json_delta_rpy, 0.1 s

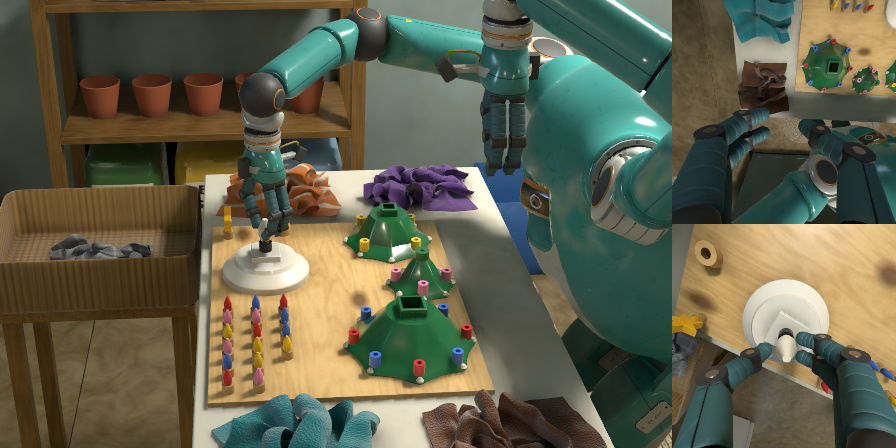R 598 -62 864, 1 0 -100, -56 83 0, 26, tips 0 -22 146, 12 21 147, -12 21 147. L 317 352 1170, 0 0 -100, 0 -100 0, 31, tips 0 25 145, 12 -24 147, -12 -23 146. Base. Camera 631 1543 1714, -9 -88 -47, -100 9 1

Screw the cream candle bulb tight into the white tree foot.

{"right": {"position": {"x": 0.3, "y": 0.4, "z": 0.2}, "rotation": {"roll": 0.0, "pitch": 0.0, "yaw": 11.9}}}
